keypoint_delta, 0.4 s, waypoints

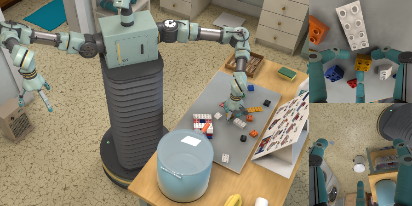R -525 1087 1049, 0 100 0, 96 0 28, 142, tips 0 -82 147, 71 41 147, -71 41 147. L 400 1406 1218, 0 100 0, -51 0 -86, 48, tips 0 32 132, 28 -16 133, -27 -16 133. Base. Camera 1426, -1 73 69, 100 1 0

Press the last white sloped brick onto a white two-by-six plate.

R500500500 L499467502497500495502500503t500500500i500500500m500500500 B500500500
